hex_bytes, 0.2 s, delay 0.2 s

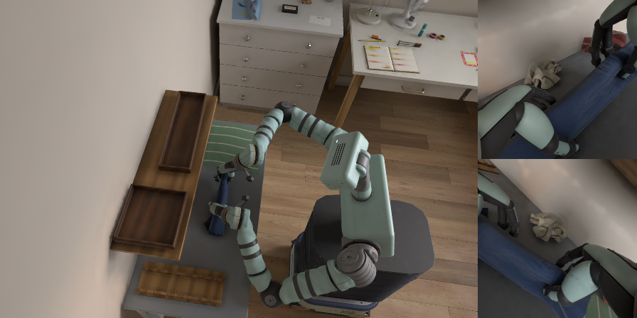R -14 1256 732, -8 99 -7, -99 -7 11, 15, tips 14 26 104, 17 64 105, 2 42 108. L -30 1292 623, 8 89 45, 97 3 -24, 39, tips 13 -6 104, 18 -72 105, 3 -44 106. Base. Camera 2111, 3 83 55, 100 -4 0

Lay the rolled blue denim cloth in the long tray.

800800800800800800FFF800800800800800800800800800800800800800800800AD280677B7F87F78587FF80B7FF7F5800800800
